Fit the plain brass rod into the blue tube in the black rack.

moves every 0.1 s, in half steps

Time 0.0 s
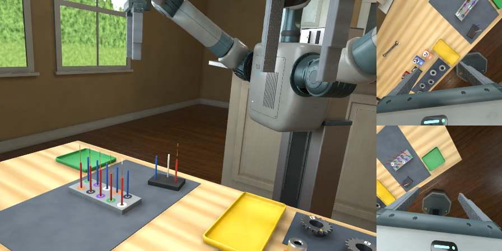C514 R460507467500600500469500595128e476454550 L540506364500600500469500595128e624453373

R502498504 L502498504500500500487
L498500506499502502500
L495504511499504504486
L485514519501508510500
L475526531502514516487
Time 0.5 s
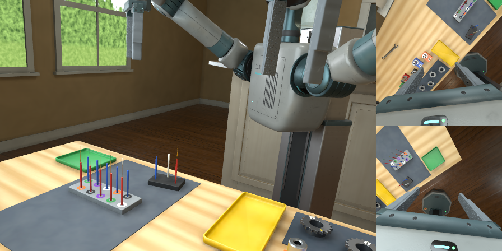C514 R460507467500600500469500595128e477454550 L539507365498600500471499596103e624454372

L464540544502520523500
L455548554503526528487
L451554561503530533500
L448556564503530533488
L447556566504530534500
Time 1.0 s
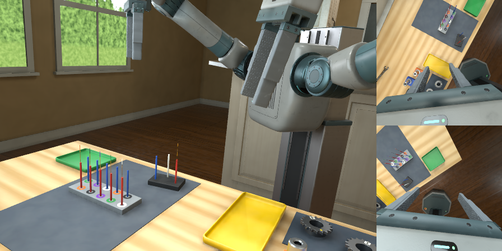C514 R460507467500600500469500595128e477454550 L528519377475597504493494600065e627467366

L447554566504530534487
L447554566503532535500
L448554564503532535487
L450554565504532534500
L450554565504530534493
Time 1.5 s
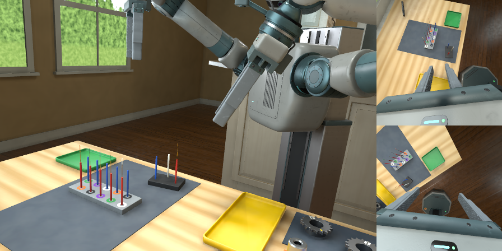C514 R460507467500600500469500595128e477454550 L516532391454587516519493598031e628486359

L449554567503530533500
L449552567501530534500
L454548563503528533500
L461542556503526528500
L473532542503520521500
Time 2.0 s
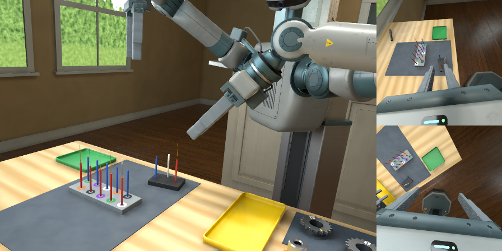C514 R460507467500600500469500595128e477454550 L505543405439574529541498591032e626497357

L481522528502514516500
L489512517
hold
hold
hold
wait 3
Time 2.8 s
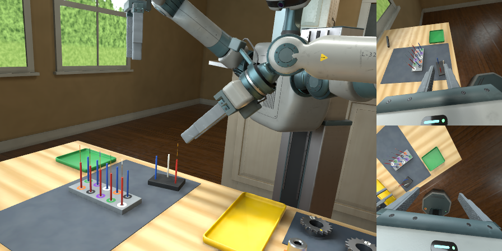C514 R460507467500600500469500595128e477454550 L503546407437571532545500589032e625498356

L504496505
hold
hold
hold
L501500503
L493510507
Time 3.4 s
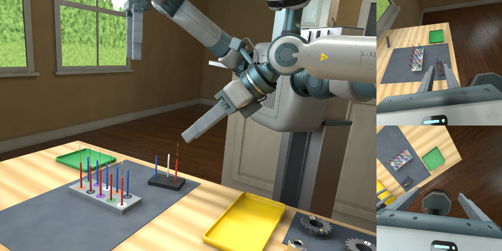C514 R460507467500600500469500595128e477454550 L503545408437571532545500589032e625498356

L483522511
L472534513
L467542517
L469540518
L475534517
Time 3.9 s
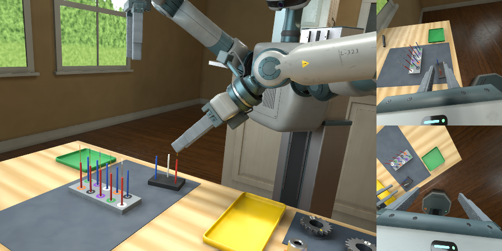C514 R459507467500600500469500595128e477454550 L497553410437571532545500589032e616485357

L483522511
L490512508
hold
hold
R501498503
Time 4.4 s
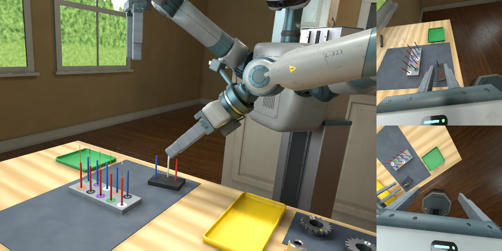C514 R460507467500600500469500595128e477454550 L495556412437571532545500589032e611482357

L502498504499500502468
hold
hold
L502498501500500500500
hold
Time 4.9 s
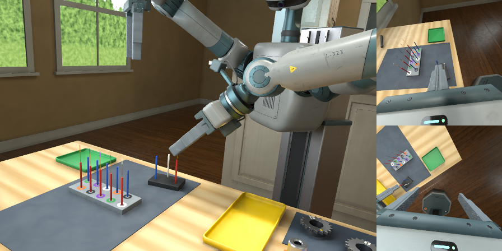C514 R459507467500600500469500595128e477454550 L495556412437571532545500589000e611482357

hold
hold
L501488503
L501476503
L501456503
L502438504
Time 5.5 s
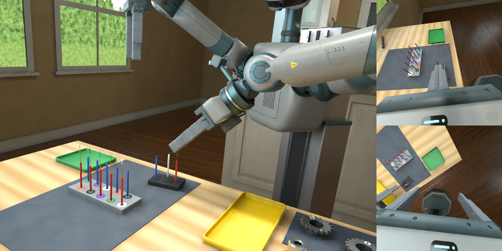C514 R459507467500600500469500595128e477454550 L494553412437571532545500589000e612481358

L502428504
L502426504
L501440503
L501458503
L502478501
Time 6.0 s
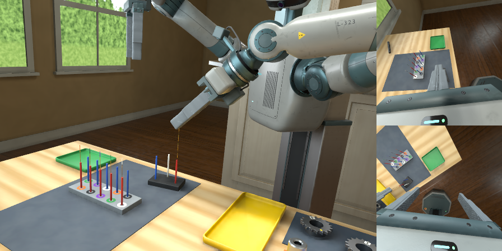C514 R459507467500600500469500595128e477454550 L495540412437571532545500589000e615478359

hold
hold
L502498504
hold
L499498504
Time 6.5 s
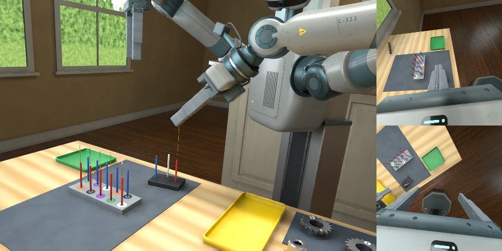C514 R459507467500600500469500595128e477454550 L495539412437571532545500589000e615478359

L491498506
L480500509
L467502514
L457502518
L454502520
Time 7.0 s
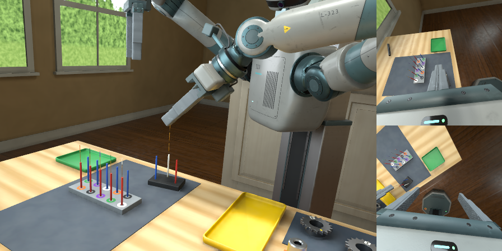C514 R459507467500600500469500595128e477454550 L488539414437571532545500589000e608471361

L457502518
L470500514
L482498510499500502500
L491498506
hold
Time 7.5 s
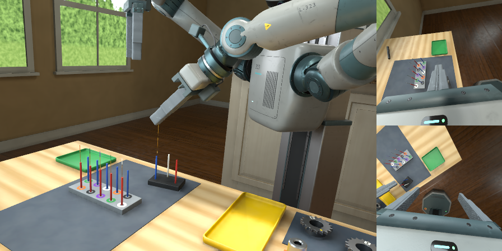C514 R459507467500600500469500595128e477454550 L482540416437571532545500589000e600466363

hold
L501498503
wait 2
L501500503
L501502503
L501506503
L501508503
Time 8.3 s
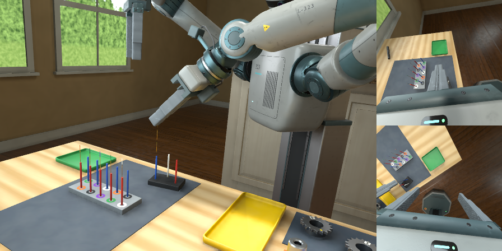C514 R459507467500600500469500595128e477454550 L482541416437571532545500589000e599465363

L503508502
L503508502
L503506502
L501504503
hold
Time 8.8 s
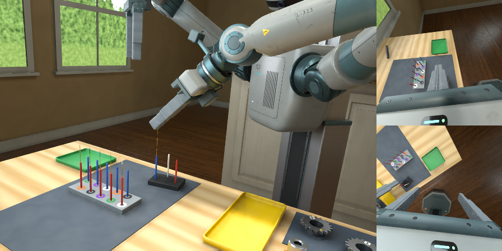C514 R459507467500600500469500595128e477454550 L482543416437571532545500589000e599466363

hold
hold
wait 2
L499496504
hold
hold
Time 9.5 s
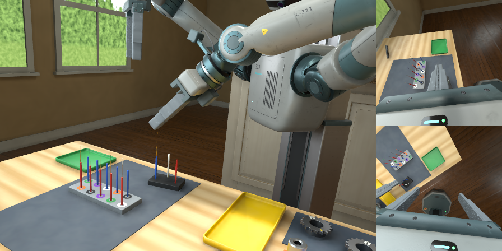C514 R459507467500600500469500595128e477454550 L482543416437571531545500589000e598465363

hold
hold
L502504504
L502514504
L502528504
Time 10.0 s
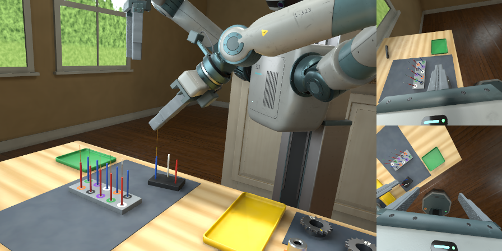C514 R459507467500600500469500595128e477454550 L482543416437571532545500589000e598465363

L503538502
L503546502
L503546502
L502540504
L502532504
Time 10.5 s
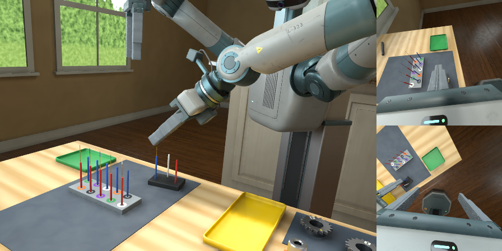C514 R459507467500600500469500595128e477454550 L482553416437571532545500589000e594467363

L502522504
L502514504
hold
hold
hold
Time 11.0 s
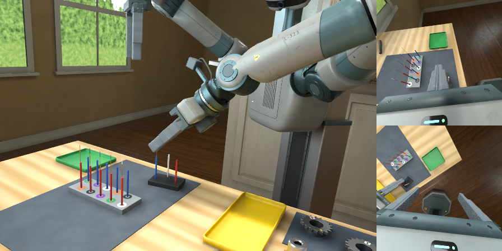C514 R459507467500600500469500595128e477454550 L482556416437571532545500589000e592468362

L501498503498500499532
hold
hold
L502498504500500500500
hold
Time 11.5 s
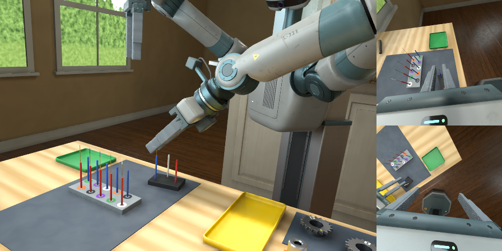C514 R459507467500600500469500595128e477454550 L482556416437571531545501589032e592468362

hold
L502496501
L507484500
L512464496
L523430491e554500497
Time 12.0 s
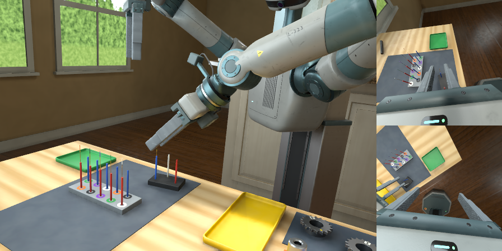C514 R459507467500600500469500595128e477454550 L483553415437571531545501589032e594467363

L532402487
L539384487
L539382487
L533404490
L522432493
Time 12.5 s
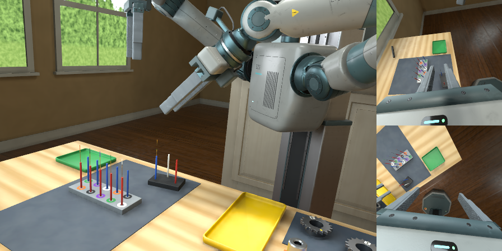C514 R460507467500600500469500595128e477454550 L491530412437571531545501589032e612470362

L511464498
hold
hold
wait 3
L503498502
hold
